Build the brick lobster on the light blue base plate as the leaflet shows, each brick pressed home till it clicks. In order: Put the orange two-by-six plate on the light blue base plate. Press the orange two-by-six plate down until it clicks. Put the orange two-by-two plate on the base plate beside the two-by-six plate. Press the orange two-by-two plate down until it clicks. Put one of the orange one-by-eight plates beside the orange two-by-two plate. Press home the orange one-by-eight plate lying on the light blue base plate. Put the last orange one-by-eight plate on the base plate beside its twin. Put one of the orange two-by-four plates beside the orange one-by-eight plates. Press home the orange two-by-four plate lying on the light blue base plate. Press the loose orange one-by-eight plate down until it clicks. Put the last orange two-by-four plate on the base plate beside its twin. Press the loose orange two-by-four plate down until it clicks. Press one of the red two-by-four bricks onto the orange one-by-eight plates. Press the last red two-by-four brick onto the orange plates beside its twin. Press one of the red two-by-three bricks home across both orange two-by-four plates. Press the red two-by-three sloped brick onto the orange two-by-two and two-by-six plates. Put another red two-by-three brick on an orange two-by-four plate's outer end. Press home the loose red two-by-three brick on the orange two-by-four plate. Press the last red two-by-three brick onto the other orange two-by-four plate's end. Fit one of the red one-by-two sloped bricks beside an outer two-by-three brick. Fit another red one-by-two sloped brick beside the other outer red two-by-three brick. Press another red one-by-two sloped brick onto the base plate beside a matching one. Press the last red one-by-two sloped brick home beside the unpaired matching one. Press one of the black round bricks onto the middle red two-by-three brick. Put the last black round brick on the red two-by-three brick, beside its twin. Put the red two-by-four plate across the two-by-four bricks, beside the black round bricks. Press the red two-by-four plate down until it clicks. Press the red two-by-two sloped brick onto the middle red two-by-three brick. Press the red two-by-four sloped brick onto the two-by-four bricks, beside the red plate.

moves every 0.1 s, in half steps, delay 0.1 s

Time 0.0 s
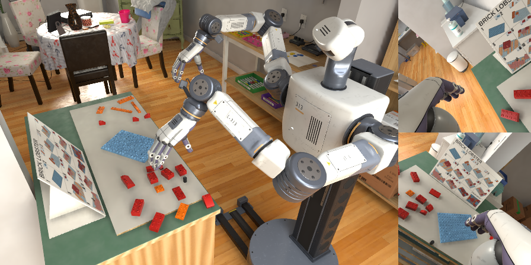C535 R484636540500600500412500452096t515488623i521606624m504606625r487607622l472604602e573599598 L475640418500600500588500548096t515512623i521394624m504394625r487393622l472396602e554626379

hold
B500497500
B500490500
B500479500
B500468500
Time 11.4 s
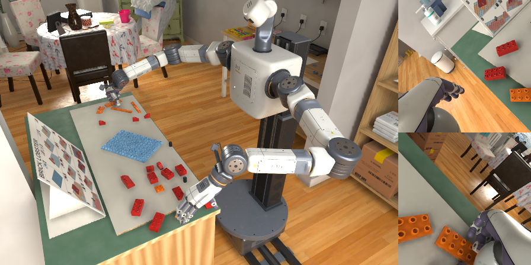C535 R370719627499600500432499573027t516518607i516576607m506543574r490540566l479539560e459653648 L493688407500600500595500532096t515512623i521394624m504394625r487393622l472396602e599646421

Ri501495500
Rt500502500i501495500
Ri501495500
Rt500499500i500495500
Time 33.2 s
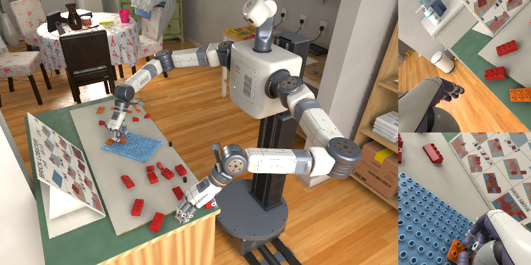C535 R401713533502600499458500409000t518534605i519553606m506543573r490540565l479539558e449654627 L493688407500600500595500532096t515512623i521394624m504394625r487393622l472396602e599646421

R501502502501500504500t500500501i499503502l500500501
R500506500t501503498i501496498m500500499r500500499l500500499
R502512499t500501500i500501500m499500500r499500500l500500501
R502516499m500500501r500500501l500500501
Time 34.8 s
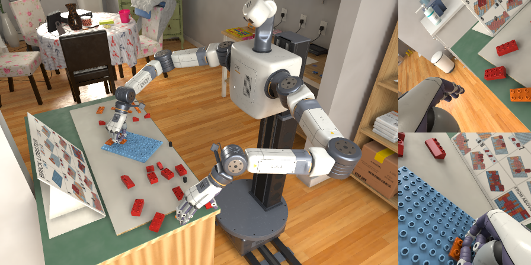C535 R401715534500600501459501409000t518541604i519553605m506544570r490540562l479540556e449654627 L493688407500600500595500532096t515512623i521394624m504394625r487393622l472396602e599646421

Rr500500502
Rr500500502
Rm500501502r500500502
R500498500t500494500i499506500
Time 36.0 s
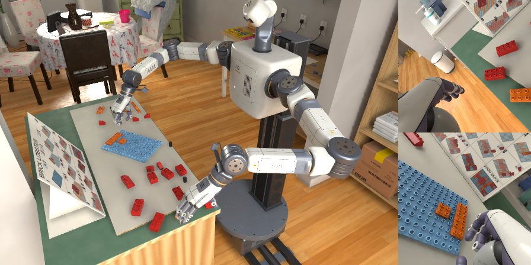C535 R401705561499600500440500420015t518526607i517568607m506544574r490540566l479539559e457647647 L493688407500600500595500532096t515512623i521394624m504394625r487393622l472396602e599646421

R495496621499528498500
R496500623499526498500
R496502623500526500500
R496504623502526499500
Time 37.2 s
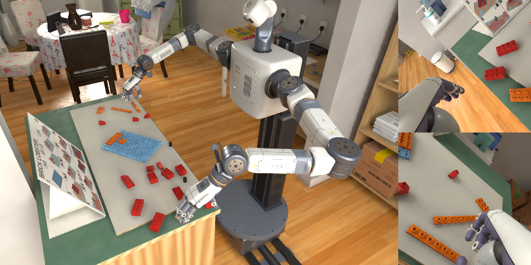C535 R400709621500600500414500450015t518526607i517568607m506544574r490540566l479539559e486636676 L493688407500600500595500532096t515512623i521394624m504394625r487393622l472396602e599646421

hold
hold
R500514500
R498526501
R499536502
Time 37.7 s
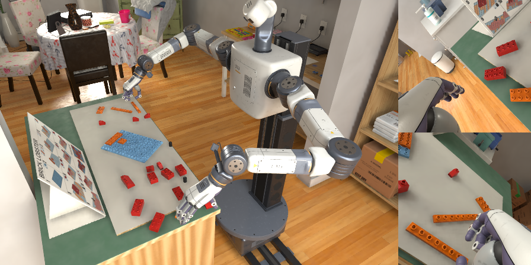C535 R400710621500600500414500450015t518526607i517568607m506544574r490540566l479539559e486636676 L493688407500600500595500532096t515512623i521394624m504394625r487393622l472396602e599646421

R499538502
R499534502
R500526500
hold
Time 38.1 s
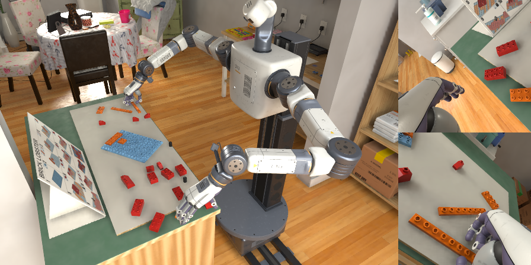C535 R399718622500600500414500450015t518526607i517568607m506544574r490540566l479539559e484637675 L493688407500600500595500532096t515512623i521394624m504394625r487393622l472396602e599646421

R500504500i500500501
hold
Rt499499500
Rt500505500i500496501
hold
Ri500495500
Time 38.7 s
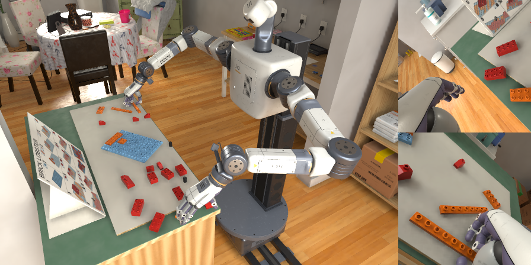C535 R399719621500600500414500450014t517527606i517567607m506544574r490540566l479539559e483638675 L493688407500600500595500532096t515512623i521394624m504394625r487393622l472396602e599646421

Ri500495500
Rt500501500i501495500
Rt500502500i500495500
Rt500502500i500495500
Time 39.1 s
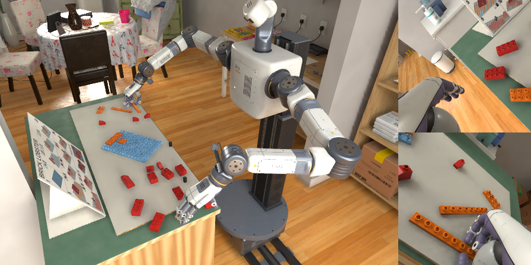C535 R399719621499600500414499450007t517531606i518562607m506544574r490540566l479539559e483638675 L493688407500600500595500532096t515512623i521394624m504394625r487393622l472396602e599646421

Rt500503500
Rt500500499i500499499
Rt501502498i501497498m500500498r500501498l500500499
Rt501505497i501495497m500500497r500500497l500500497
Rm500500497r500500497
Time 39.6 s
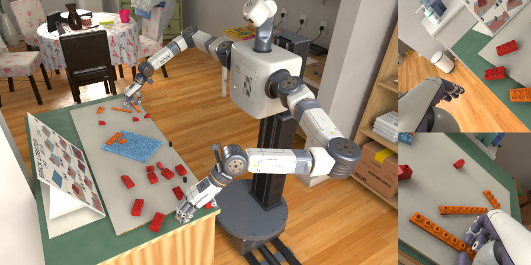C535 R399719621499600500414499450004t518533606i518560607m506544573r490540564l479539559e483638675 L493688407500600500595500532096t515512623i521394624m504394625r487393622l472396602e599646421

R502500501i501494498m500500497r500500497l501500497
R502486501m500500497r500500497
R501470502t500505498m500500497r500500497l501501498
R500464500m500500497r500500497l500500498
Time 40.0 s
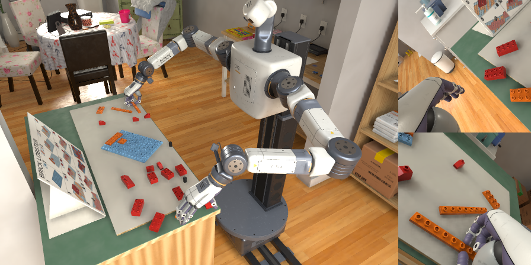C535 R399717622500600500414500450004t518533606i518560607m507544569r490540560l479540555e484637675 L493688407500600500595500532096t515512623i521394624m504394625r487393622l472396602e599646421

R502470499
R500482500i501494497m500500497r500501498l500500498
hold
Rm500500497l500501498
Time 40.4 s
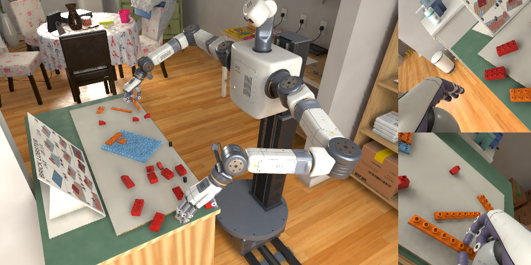C535 R400712622500600500414500450004t518533606i518560608m507544566r491540558l479540553e485636676 L493688407500600500595500532096t515512623i521394624m504394625r487393622l472396602e599646421

Rm500501498r499501499
R499498498500502500500
R501486487500506500500
R505474472499510498500m500500499r500502499l500501500
R511470439499522498500
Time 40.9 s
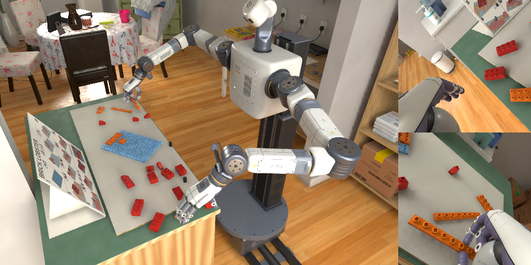C535 R399711621500600500413500451004t518533606i518560608m507545563r490541557l478541551e485636676 L493688407500600500595500532096t515512623i521394624m504394625r487393622l472396602e599646421

R513470410498534499500
R516476390498540499500
R518482383498544499500e438524455
R518490381496546499500e427526437
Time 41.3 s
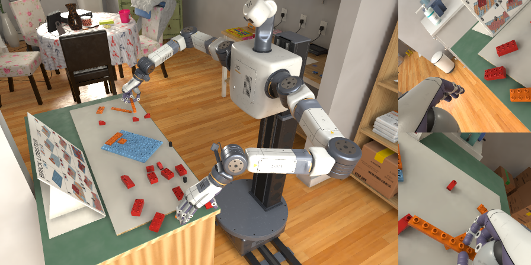C535 R402705604501600499404501471004t518533606i518560608m507545562r490543556l478542551e479639672 L493688407500600500595500532096t515512623i521394624m504394625r487393622l472396602e599646421

R517492379496544501500
R520500383496542499500
R520504381496542499500
R520508383498542499500e428534380
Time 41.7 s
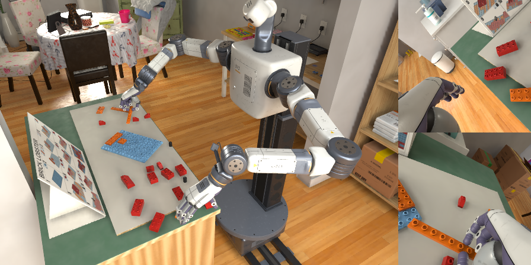C535 R406703578500600495400500503004t518533606i518559608m507545562r490543556l478542551e463645656 L493688407500600500595500532096t515512623i521394624m504394625r487393622l472396602e599646421

R520510383498540501500e437528372
R517514388499536502500
R517520394498532501500
R514526413498522501500
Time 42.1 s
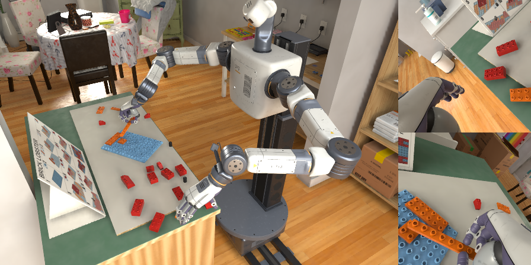C535 R409706553498600493405500532004t518533606i518559608m507545562r490543556l478542551e450652630 L493688407500600500595500532096t515512623i521394624m504394625r487393622l472396602e599646421

R512530437498514501500
R507530465
R502526485
R501516498
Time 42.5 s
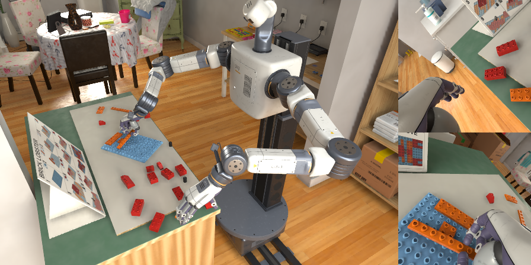C535 R412711538497600492410500543004t518533606i518560608m507545562r490543556l478542551e447658614 L493688407500600500595500532096t515512623i521394624m504394625r487393622l472396602e599646421

hold
R500500500
hold
R500502500498500501500
R499508502486500502500
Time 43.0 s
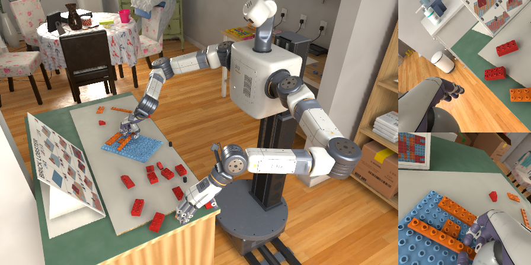C535 R412713538497600492410500543004t518533606i518560608m507545562r490543556l478542551e447659614 L493688407500600500595500532096t515512623i521394624m504394625r487393622l472396602e599646421

R498512507476498502500
R498510507482498501500
Re501496512
hold
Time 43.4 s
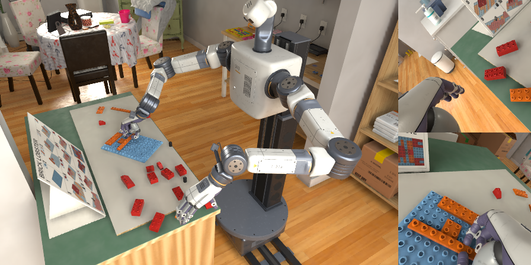C535 R411715539496598481409504542004t518533606i518560608m507545562r490543556l478542551e449661620 L493688407500600500595500532096t515512623i521394624m504394625r487393622l472396602e599646421

R499502498
hold
R501500502
hold
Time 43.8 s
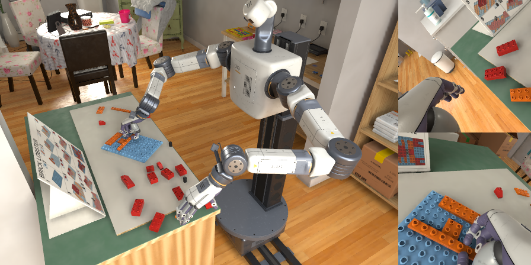C535 R411716538496598480409505542004t518533606i518560608m507545562r490543556l478542551e449660620 L493688407500600500595500532096t515512623i521394624m504394625r487393622l472396602e599646421

hold
R500500500498502501500
R501500502496502501500
R501502502
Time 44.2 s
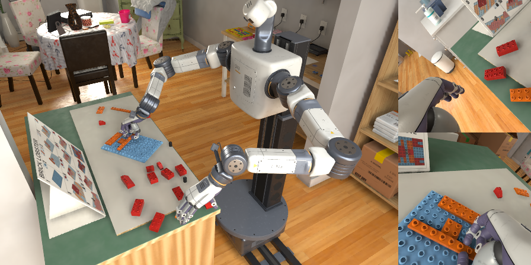C535 R411716538496598480410505542004t518533606i518560608m507545562r490543556l478542551e449660620 L493688407500600500595500532096t515512623i521394624m504394625r487393622l472396602e599646421

hold
R500504500
hold
R500502500
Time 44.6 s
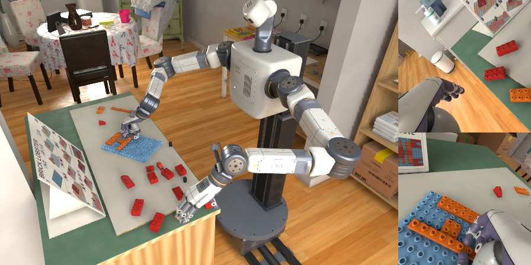C535 R411716539495598479410505543004t518533606i518560608m507545562r490543556l478542551e449661620 L493688407500600500595500532096t515512623i521394624m504394625r487393622l472396602e599646421

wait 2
Rt500503499i500497499
R500498500t499500500i500499500
Rt500497501i500502500
R500496500t500496500i500504500
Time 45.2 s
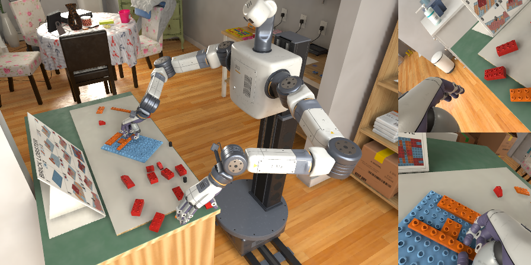C535 R411716539495598479410505543004t518533606i518560608m507545562r490543556l478542551e449661620 L493688407500600500595500532096t515512623i521394624m504394625r487393622l472396602e599646421

R500488500t501498500m500500501
R498480499501494502500t500499500m500499505r500498503l501498502
R497482495504470501500m500498507r500497504l501497503
R494490491508446500500m500499507r500499505l500498505
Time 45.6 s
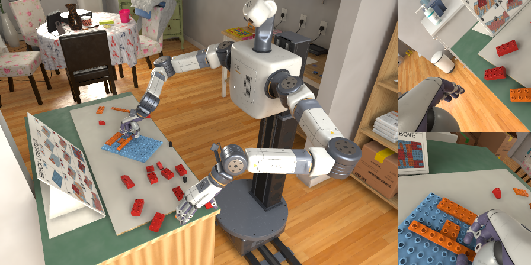C535 R411714539495598479409504541009t518530607i518563608m507544564r490542557l478541552e449660621 L493688407500600500595500532096t515512623i521394624m504394625r487393622l472396602e599646421

R491496488510428499500m500500506r500499503e501472533
R490498486511414501500m500501504r500500502l500500502
R490498484511408503500r500500502l501500502
R491500484510406506500m500500501r500500502
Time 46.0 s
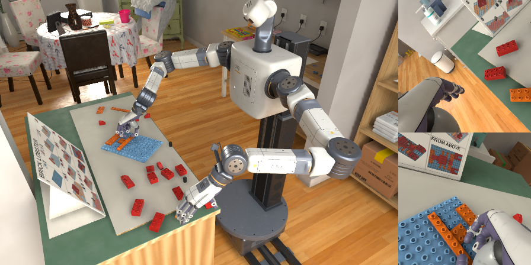C535 R410712536504599486400503493009t518530607i518564608m507543573r490540562l478539556e449655627 L493688407500600500595500532096t515512623i521394624m504394625r487393622l472396602e599646421

R491500484508408508500m500500501r500500502l501500502
R493500483506410509500r500500502l500500502e497478505
R492500486505420509500r500500502
R493500488503432510500
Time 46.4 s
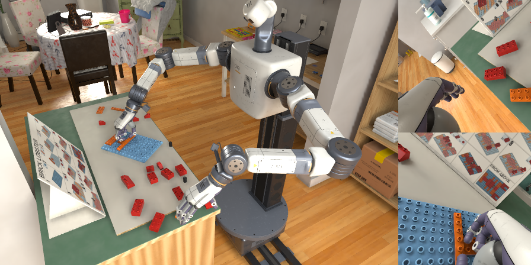C535 R409713533505600498427502432009t518530607i518564608m507544574r490541564l479539559e449651630 L493688407500600500595500532096t515512623i521394624m504394625r487393622l472396602e599646421

R495502489502452506500
R496504493501470504500
R499510496501486502500
R499514498
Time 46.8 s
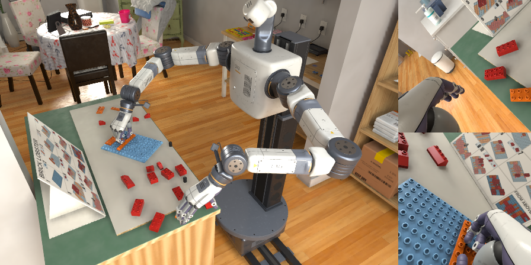C535 R407713531500600501456501410009t518530607i518564608m507544574r490541566l479539560e448650628 L493688407500600500595500532096t515512623i521394624m504394625r487393622l472396602e599646421

R500518500
R500526500i499501500
R500534500
R500542500i499501501
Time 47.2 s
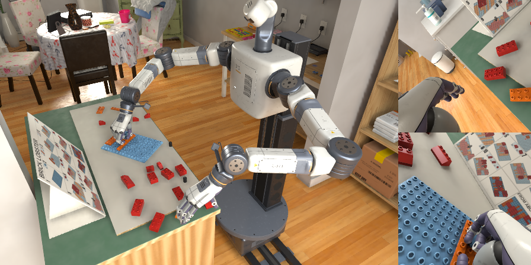C535 R407714531499600500458499409009t517530606i518563607m507544574r490541566l479539560e448651627 L494688408500600500595500532096t515512623i521394624m504394625r487393622l472396602e599646421

R498548501i499502502
R502548501i499503504
R502548501507500496500t501500502i499502503
R502546501t501503501i500499502m500500498r500500498l500501498
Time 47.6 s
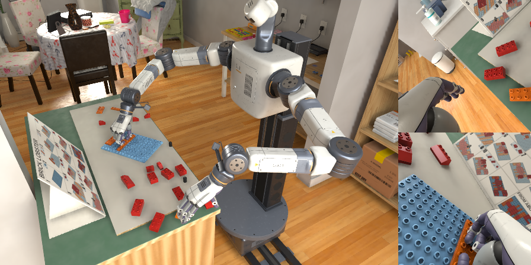C535 R406716531498600498458498409007t517531604i518563605m507544574r490541566l479539560e449652627 L494688408500600500595500532096t515512623i521394624m504394625r487393622l472396602e599646421

R502534501t501505500i500497501m500500497r500500497l501500497
R504518501503500497500t501505500i500496501m500500497r500500497l501501497
R504502501m500500497r500500497l501501497e499490502
R503488503502500499500t501500502m500500497r500500497
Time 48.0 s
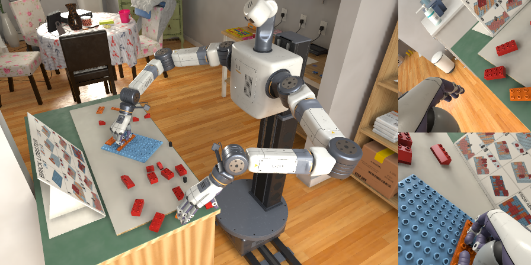C535 R407716531500600500458499409002t517535603i519560604m507544571r490540563l479539557e448652627 L494688407500600500595500532096t515512623i521394624m504394625r487393622l472396602e599646421

R502486501t501498502i500501502m500500497r500500497l500500498
Rt500494502i499505502m499501503r500500502l500500502
R500498500i499505502l500499503
Rm500500505r500500503
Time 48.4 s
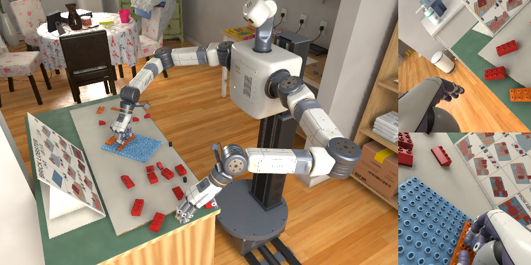C535 R407714531500600500458500409004t518534605i518561607m506544569r490540560l479540555e448650627 L493688407500600500595500532096t515512623i521394624m504394625r487393622l472396602e599646421

R499498502t499494501i499505500m500499503r500500502l500500502
R498482507m500500502r500500502l500500502
R494466518m500500501r500500502
R483464554500498500500t500499500r500500502
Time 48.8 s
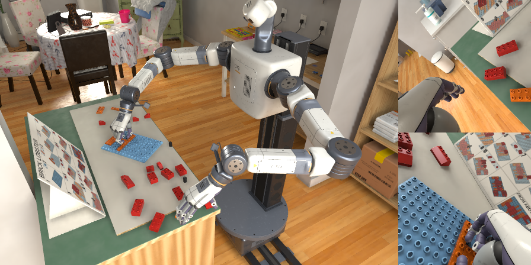C535 R407712532500600500458500409014t517527606i517567607m506544574r490540564l479539558e448650628 L493688407500600500595500532096t515512623i521394624m504394625r487393622l472396602e599646421

R471472593500496500500
R465480615500494500500
R464488621499494498500
R462494622499496498500e534490563
